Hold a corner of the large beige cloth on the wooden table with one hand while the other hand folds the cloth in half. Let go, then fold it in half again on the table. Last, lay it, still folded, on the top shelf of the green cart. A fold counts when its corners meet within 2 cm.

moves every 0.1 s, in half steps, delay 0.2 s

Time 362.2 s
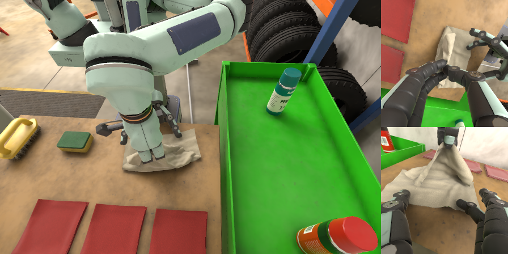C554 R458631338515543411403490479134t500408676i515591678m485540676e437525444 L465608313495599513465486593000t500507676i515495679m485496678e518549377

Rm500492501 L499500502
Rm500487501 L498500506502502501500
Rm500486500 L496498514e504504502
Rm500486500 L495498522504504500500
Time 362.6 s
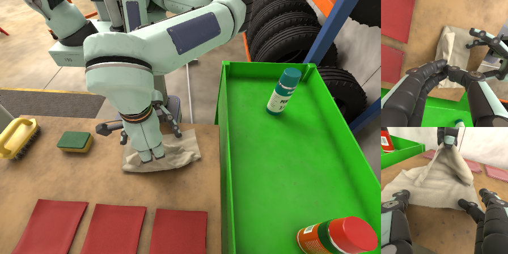C554 R457631338515543411403490479137t500407676i515591678m485543678e437525444 L465608313495599513466486593000t500507676i515495679m485496678e518549377

Rm500487499 L494498528506506501500
Rm500491499 L494498528506508502500
Rm500497498 L494498530506508502500
Rm500503498 L494498530506506502500
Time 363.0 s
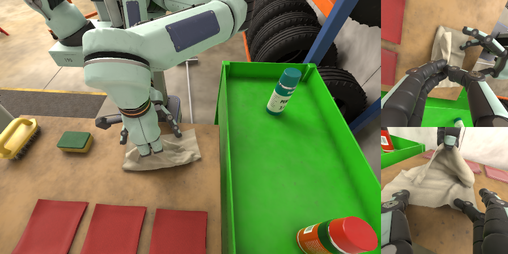C554 R457631338515543411403489479132t500407676i515591678m485533679e437525445 L464607318495599516469483594000t500507676i515495679m485496678e519548378

Rm500509497 L492500529506506501500
Rm500511498 L493504527508506501500
Rm500515500 L493508525507506503500
Rm500505502 L494512524506504502500e507512503
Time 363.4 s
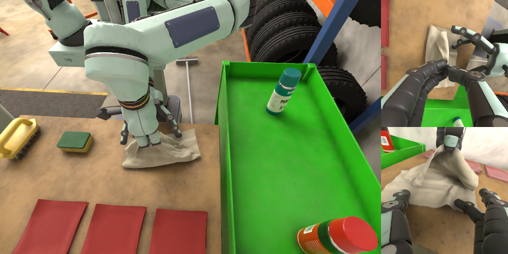C554 R458631338515543411403490479133t500408676i515591678m485537676e437525444 L463607324495598520474479594000t500506676i515495679m485496678e521547379

Rm500497502 L495514522506504501500e503514499
Rm500493502 L495512522506504501500
Rm500490501 L495510517506504502500
Rm500487501 L496508514504504502500
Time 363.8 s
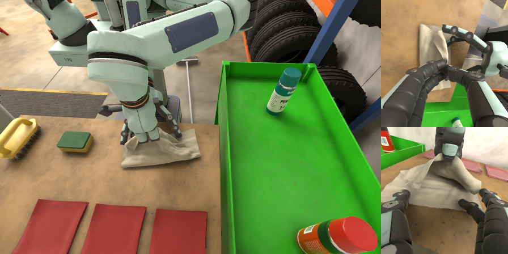C554 R458631338515543411403490479137t500408676i515591678m485545677e437525444 L461609329494597524477475594000t500506676i515495679m485496678e522549380

Rm500486500 L499506508
Rm500486499
Rm500489498 L500500500502500501500
Rm500495497
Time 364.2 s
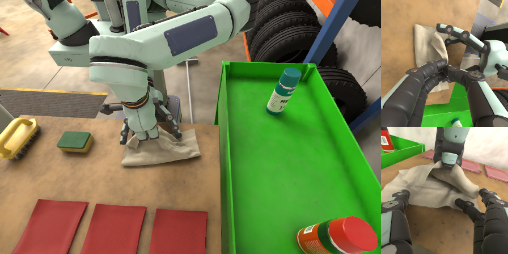C554 R457631338515543411403489479133t500407676i515591678m485535679e437525444 L461611332494596526479473594000t500506676i515495679m485496678e523549380

Rm500502497
Rm500509497
Rm500513499
Rm500518501
